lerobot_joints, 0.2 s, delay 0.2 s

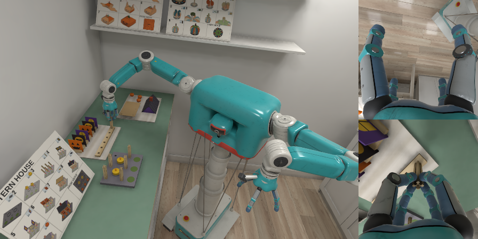R joints 39 103 -61 92 -76 66 53, 348 -617 100, 0 0 -100, -59 81 0, 12, tips 0 -13 123, 11 0 125, 0 13 124, -13 0 124. L joints 79 83 -58 118 -74 97 -35, 384 327 265, 0 0 -100, 0 -100 0, 126, tips 0 73 123, 73 0 123, 0 -73 123, -73 0 123. Torso joints 457. Base. Camera 996 384 934, -66 -48 -58, -64 76 10
{"right_j1.pos": 38.8, "right_j2.pos": 102.9, "right_j3.pos": -60.5, "right_j4.pos": 92.0, "right_j5.pos": -75.8, "right_j6.pos": 66.3, "right_j7.pos": 53.1, "right_grip.pos": 10, "right_thumb_x.pos": 0.0, "right_thumb_y.pos": -12.7, "right_thumb_z.pos": 123.2, "right_index_x.pos": 11.4, "right_index_y.pos": 0.0, "right_index_z.pos": 124.7, "right_middle_x.pos": 0.0, "right_middle_y.pos": 13.1, "right_middle_z.pos": 124.1, "right_ring_x.pos": -13.1, "right_ring_y.pos": 0.0, "right_ring_z.pos": 124.0, "left_j1.pos": 79.1, "left_j2.pos": 82.9, "left_j3.pos": -58.0, "left_j4.pos": 117.9, "left_j5.pos": -73.8, "left_j6.pos": 97.1, "left_j7.pos": -35.3, "left_grip.pos": 100, "left_thumb_x.pos": 0.0, "left_thumb_y.pos": 72.7, "left_thumb_z.pos": 123.1, "left_index_x.pos": 72.8, "left_index_y.pos": 0.0, "left_index_z.pos": 123.1, "left_middle_x.pos": 0.0, "left_middle_y.pos": -72.8, "left_middle_z.pos": 123.1, "left_ring_x.pos": -72.8, "left_ring_y.pos": 0.0, "left_ring_z.pos": 123.1, "t1.pos": 457.0, "forward.pos": 0.0, "left.pos": 0.0, "turn_left.pos": 0.0}

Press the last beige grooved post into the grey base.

{"right_j1.pos": 39.3, "right_j2.pos": 103.5, "right_j3.pos": -60.1, "right_j4.pos": 92.2, "right_j5.pos": -75.4, "right_j6.pos": 67.2, "right_j7.pos": 53.1, "right_grip.pos": 0, "right_thumb_x.pos": 0.0, "right_thumb_y.pos": 11.8, "right_thumb_z.pos": 107.6, "right_index_x.pos": -21.8, "right_index_y.pos": 0.0, "right_index_z.pos": 97.8, "right_middle_x.pos": 0.0, "right_middle_y.pos": -19.9, "right_middle_z.pos": 99.2, "right_ring_x.pos": 17.8, "right_ring_y.pos": 0.0, "right_ring_z.pos": 99.9, "left_j1.pos": 79.1, "left_j2.pos": 83.0, "left_j3.pos": -57.9, "left_j4.pos": 117.9, "left_j5.pos": -73.8, "left_j6.pos": 97.0, "left_j7.pos": -35.3, "left_grip.pos": 100, "left_thumb_x.pos": 0.0, "left_thumb_y.pos": 72.7, "left_thumb_z.pos": 123.1, "left_index_x.pos": 72.8, "left_index_y.pos": 0.0, "left_index_z.pos": 123.1, "left_middle_x.pos": 0.0, "left_middle_y.pos": -72.8, "left_middle_z.pos": 123.1, "left_ring_x.pos": -72.8, "left_ring_y.pos": 0.0, "left_ring_z.pos": 123.1, "t1.pos": 457.0, "forward.pos": 0.0, "left.pos": 0.0, "turn_left.pos": 0.0}
